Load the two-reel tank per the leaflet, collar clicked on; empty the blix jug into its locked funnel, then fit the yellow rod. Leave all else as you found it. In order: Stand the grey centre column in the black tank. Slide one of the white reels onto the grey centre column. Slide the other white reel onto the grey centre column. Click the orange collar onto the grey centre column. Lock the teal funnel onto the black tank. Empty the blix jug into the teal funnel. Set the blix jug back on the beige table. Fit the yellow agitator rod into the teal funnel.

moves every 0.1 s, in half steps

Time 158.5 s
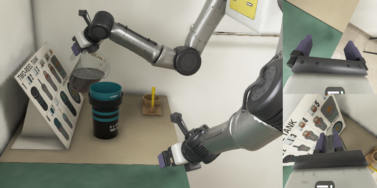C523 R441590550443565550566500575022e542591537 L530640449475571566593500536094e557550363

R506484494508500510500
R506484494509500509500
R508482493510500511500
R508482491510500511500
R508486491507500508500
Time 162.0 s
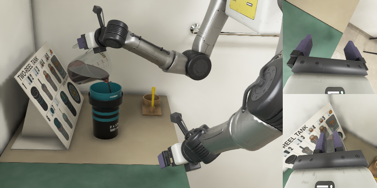C523 R447581545430535562566500575022e551596538 L530640449475571566593500536094e557550363

R501496497501500502500
R501496497501500502500
R502496499501500502500
R502496499501500502500
hold
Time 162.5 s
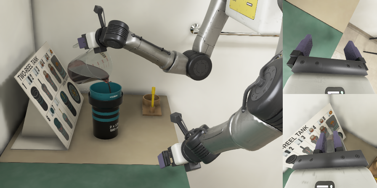C523 R447580544430534562566500575022e552596539 L530640449475571566593500536094e557550363

R499496498503500501500
hold
R501496497501500502500
R502496499501500502500
hold
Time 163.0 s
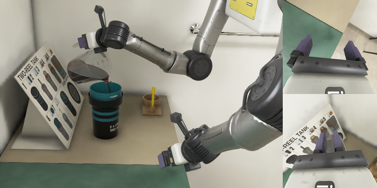C523 R447580544429532563566500575022e552596539 L530640449475571566593500536094e557550363

R502498499503500501500
R501496497
R501496497501500502500
R501496497501500502500
hold
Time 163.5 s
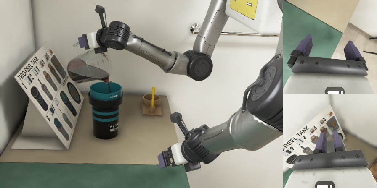C523 R448579544429531563566500575022e553596539 L530640449475571566593500536094e557550363

R502498499503500501500
R502496499
R502496499503500501500
hold
R501498497501500502500
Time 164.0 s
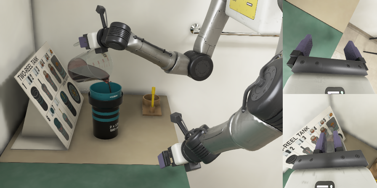C523 R448579543429529564566500575022e553596539 L530640449475571566593500536094e557550363

R501496497501500504500
hold
hold
R501498497501500502500
R501496497
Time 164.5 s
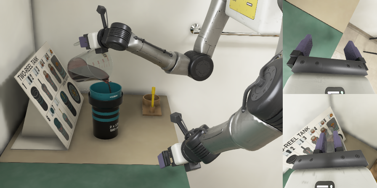C523 R449579543428528564566500575022e553597539 L530640449475571566593500536094e557550363

R501496497503500501500
hold
R502496499501500502500
R502496499501500504500
hold
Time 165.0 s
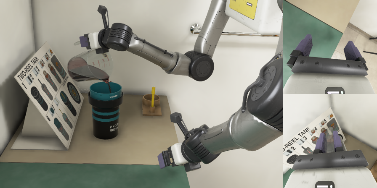C523 R449578543427526564566500575022e554597539 L530640449475571566593500536094e557550363

R501498497503500501500
R501496497
R501496497503500501500
hold
R502498499501500502500
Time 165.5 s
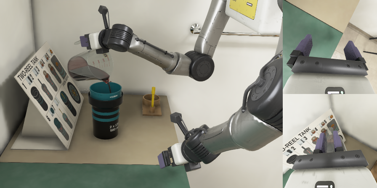C523 R449578542427524564566500575022e554597539 L530640449475571566593500536094e557550363

R502498499501500502500
hold
hold
hold
R501496497503500503500
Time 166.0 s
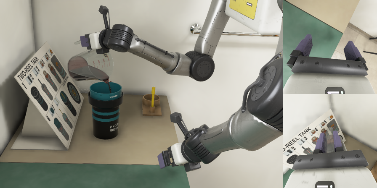C523 R450578542427524564566500575022e554597540 L530640449475571566593500536094e557550363

R503494497504500505500
R505494496
R503496497503500503500
R501496497
hold
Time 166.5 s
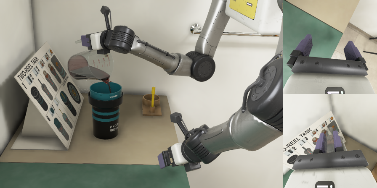C523 R450577541427520565566500575022e555597540 L530640449475571566593500536094e557550363

R502496499501500502500
hold
R501498497503500503500
R501496497
hold
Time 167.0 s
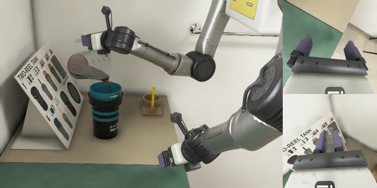C523 R451576541426518565566500575022e556597540 L530640449475571566593500536094e557550363

R501498497501500502500
R501498497503500503500
R504498499
R504498499
R501498497501500504500
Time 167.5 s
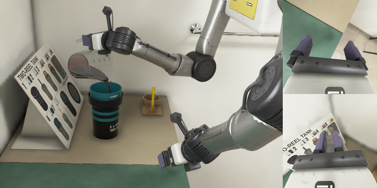C523 R452576541426516565566500575022e556598541 L530640449475571566593500536094e557550363

R501496497
hold
R501498497503502503500
R501496497
R501498497503500503500
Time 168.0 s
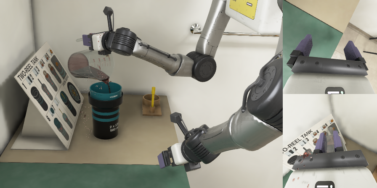C523 R452576540426514566567500575022e556598540 L530640449475571566593500536094e557550363

R504498499
R504498499
R504498499503500501500
R501496497503500503500
R501496497
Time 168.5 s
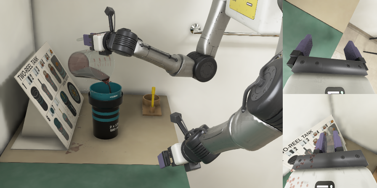C523 R453575539426511566566500575022e557598541 L530640449475571566593500536094e557550363

R501496497
R501498497501500502500
R503498497503500503500
R504498499503500503500
R502496499503500503500
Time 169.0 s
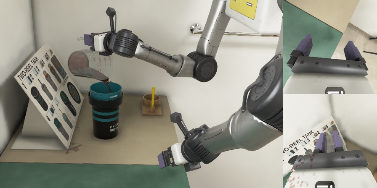C523 R453575539426509566566500575022e558598541 L530640449475571566593500536094e557550363

R501496497
R501498497503500501500
R503498497503500501500
R504498499503500503500
R504496499
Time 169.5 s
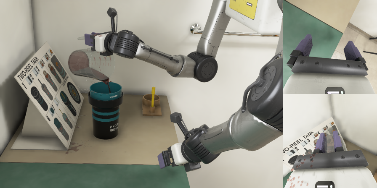C523 R454574538425506566566500575022e558598542 L530640449475571566593500536094e557550363

R501496497501500504500
R501496497
R503498497503500503500
R503498497
R503498497503500503500
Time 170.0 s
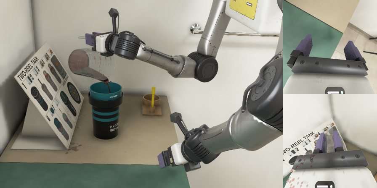C523 R455574538425504566566500575022e558599542 L530640449475571566593500536094e557550363

R503496497503500503500
R503498497503500503500
R503498497
R501496497503500503500
R503496497503500503500
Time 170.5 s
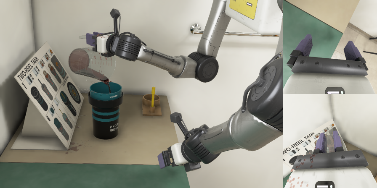C523 R456573537425501566566500575022e559599542 L530640449475571566593500536094e557550363

R504496499503500503500
R503498497503500503500
R503496497503500503500
R505496496503500503500
R505496496503500503500
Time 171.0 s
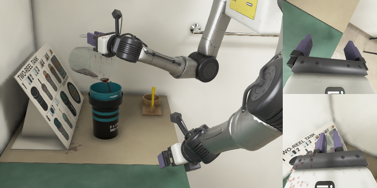C523 R457572536425497566566500575022e559599543 L530640449475571566593500536094e557550363

R504498494504500505500
R504496494504500505500
R504496494504500505500
R508494493504500507500
R511494490507500508500
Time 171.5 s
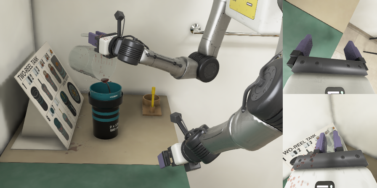C523 R458572534425491566566500575022e560599544 L530640449475571566593500536094e557550363

R515494487509500509500
R516494486512500511500
R516494486511500513500
R516494486511500513500
R514494485510500511500
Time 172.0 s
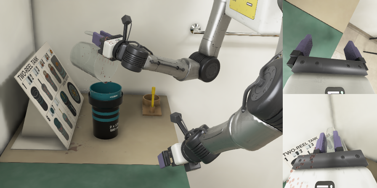C523 R462570531427478565566500575022e561600546 L530640449475571566593500536094e557550363

R516494484510500511500
R516494486510500511500
R516496486513500513500
R515496487510500511500
R511496488509500509500
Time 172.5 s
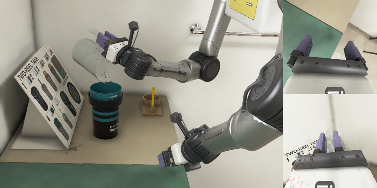C523 R466569527430465562566500575022e562600549 L530640449475571566593500536094e557550363

R506498494
hold
R500498500
hold
hold
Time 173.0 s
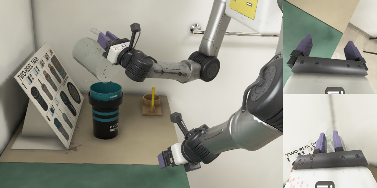C523 R467569526431462561566500575022e562600549 L530640449475571566593500536094e557550363

hold
hold
R498498501
hold
hold
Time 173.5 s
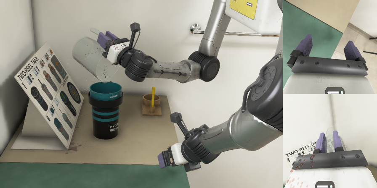C523 R467569526431462561566500575022e562600549 L530640449475571566593500536094e557550363

hold
hold
hold
hold
hold
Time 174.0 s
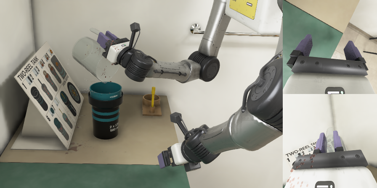C523 R467569526431462561566500575022e562600549 L530640449475571566593500536094e557550363

hold
R492500509494500496500
R480502517488500489500
R469504527481500481500
R463506534477500474500
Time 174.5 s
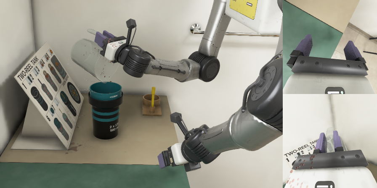C523 R464569529428473564566501575022e561600547 L530640449475571566593500536094e557550363

R461508536475500470500
R461510536475500470500e482492478
R463514534474500473500
R463518534474500473500
R466524530473500471500
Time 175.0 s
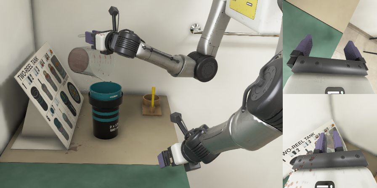C523 R454573538425507566566500575022e557598541 L530640449475571566593500536094e557550363

R468526530475498470500
R475524527476494472500
R483522525478488472500
R491520518480482473500
R494516515483476474500
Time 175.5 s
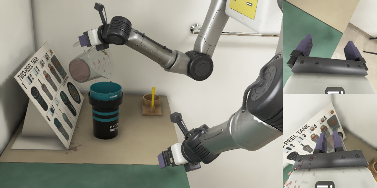C523 R448579545427539556560499580022e553596538 L530640449475571566593500536094e557550363

R501514515485474475500
R503514514485474475500
R504520513487474475500
R504526513487474475500
R504534513491474473500
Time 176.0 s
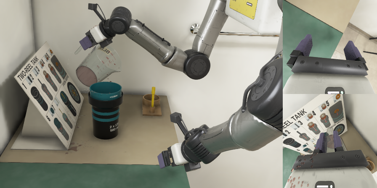C523 R448583548427559535542498591022e552597544 L530640449475571566593500536094e557550363

R506544513493472473500
R506554513497474472500
R507560515499474471500
R507562515499474471500
R508562516499474471500
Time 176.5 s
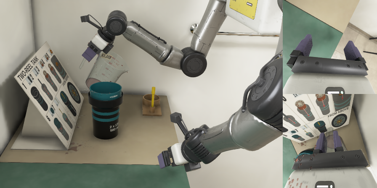C523 R450598552440578515516494599022e551597553 L530640449475571566593500536094e557550363

R508562516499474471500
R507560515498474469500
R507560515499474471500
R509560514499474471500
R509560516499474471500
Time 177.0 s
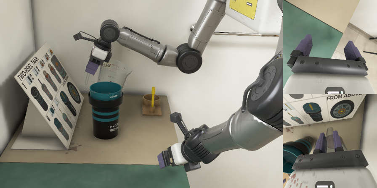C523 R452614555460592502491494599022e548596561 L530640449475571566593500536094e557550363

R509558516499474471500
R509558516499474471500
R509560516499476471500
R506558511499484479500
R502552506499492490500
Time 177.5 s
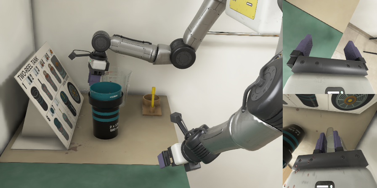C523 R454630559483598495470499595022e543594567 L530640449475571566593500536094e557550363

R503538501
R503526501499500498524
hold
R498502501
hold
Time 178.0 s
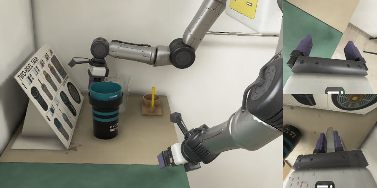C523 R454636559485599495469500595022e542594567 L530640449475571566593500536094e557550363

hold
R500500500
hold
hold
hold
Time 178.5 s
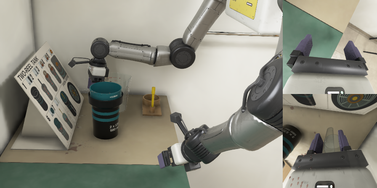C523 R454636560485599495469500595046e543594567 L530640449475571566593500536094e557550363

hold
R503486501
R505468503
R511438503
R520418504501500502504
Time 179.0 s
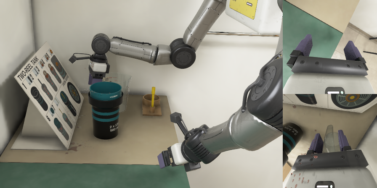C523 R455629560485599495469500595046e543594568 L530640449475571566593500536094e557550363

R547418501499504509500
R573436497497508518500
R597456493495510523500
R603466493496512527500
R605474492494512527500
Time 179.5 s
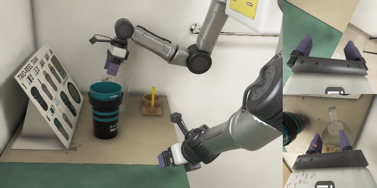C523 R473613560469595494476498597050e563600569 L530640449475571566593500536094e557550363

R607482492495512529500
R608500494495514529500
R608518494494514527500
R605532492494512527500
R601540494496512527500
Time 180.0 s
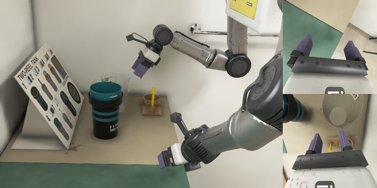C523 R500614558446584494487498599050e603600566 L530640449475571566593500536094e557550363

R597544495496512527500
R591542495496512525500
R573532497496508520500
R550522498498506513500
R527514499499504509500
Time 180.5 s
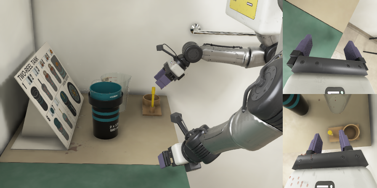C523 R521623558431572497496500600050e634586560 L530640449475571566593500536094e557550363

R514508497
hold
hold
hold
R500500500
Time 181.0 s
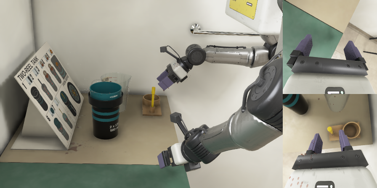C523 R522624557429571498497500600050e637585559 L530640449475571566593500536094e557550363

hold
hold
R492510501500500500489
R481520500
R466532501
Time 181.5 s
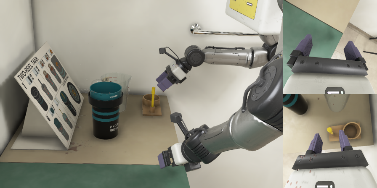C523 R522626557429571498497500600050e635586559 L530640449475571566593500536094e557550363

R460538501
R462536500
R470530499
R481520500
R489512499e488506489
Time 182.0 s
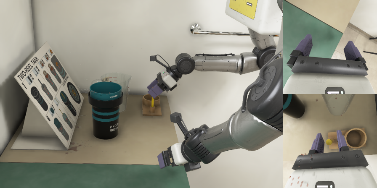C523 R512635557429571497497500600039e626591559 L530640449475571566593500536094e557550363

Re496502489
hold
hold
R501500502500500500461
R500500500
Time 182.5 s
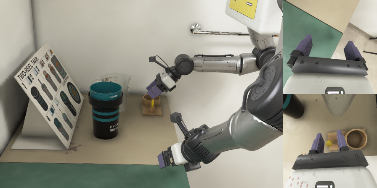C523 R512635557429571498497500600039e626592557 L530640449475571566593500536094e557550363

hold
hold
hold
hold
hold
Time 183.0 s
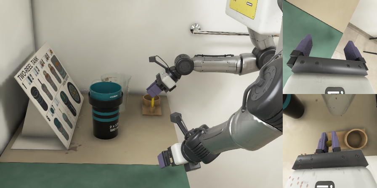C523 R512635557429571498497500600013e626592558 L530640449475571566593500536094e557550363

hold
hold
hold
R500484500
R500466500
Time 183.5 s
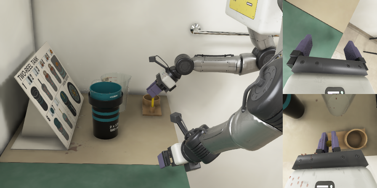C523 R512634557429571497496500600013e626592558 L530640449475571566593500536094e557550363

R499446498
R494434494500498500500
R477428476500492500500
R457426460500486500500
R442426446500482500500
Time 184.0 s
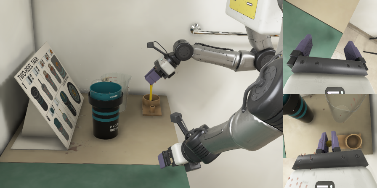C523 R508618553430571494492500600013e622594557 L530640449475571566593500536094e557550363

R437426439500480500500
R437428437500478500500
R437426437500478500500
R435426437500478500500
R434426435500478500500
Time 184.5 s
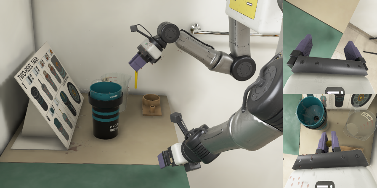C523 R492599537432571482474500596013e597601555 L530640449475571566593500536094e557550363

R434432434500476500500
R430440430498476501500e383500472
R427454427498476501500e391494469
R429470427500476500500e401488474
R442486441500480500500e425488483
